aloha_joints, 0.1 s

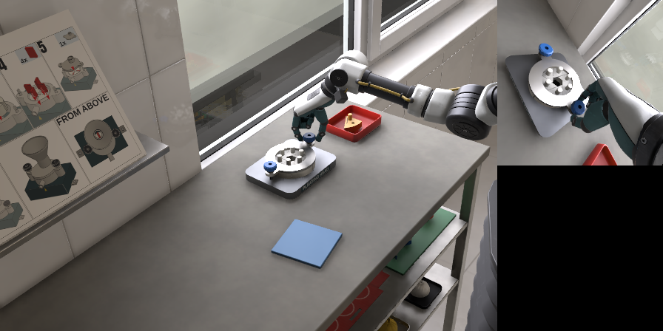R joints 30 34 69 41 -67 -19, 557 -481 65, 0 0 -100, 99 10 -1, 17, tips 16 24 124, 15 70 125, 6 43 74, -10 40 66, -21 39 59. Torso joints 448. Base. Camera 272 897 972, 26 -78 -57, -96 -26 -8
[0.517, 0.593, 1.210, 0.711, -1.167, -0.325, 0.18, 0.016, 0.024, 0.124, 0.015, 0.070, 0.125, 0.006, 0.043, 0.074, -0.010, 0.040, 0.066, -0.021, 0.039, 0.059, 0.448, 0.000, 0.000, 0.000]

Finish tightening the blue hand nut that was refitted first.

[0.657, 0.617, 1.005, 0.936, -1.275, -0.799, 0.25, 0.015, 0.020, 0.124, 0.014, 0.073, 0.126, 0.006, 0.044, 0.074, -0.010, 0.040, 0.066, -0.021, 0.039, 0.060, 0.448, 0.000, 0.000, 0.000]
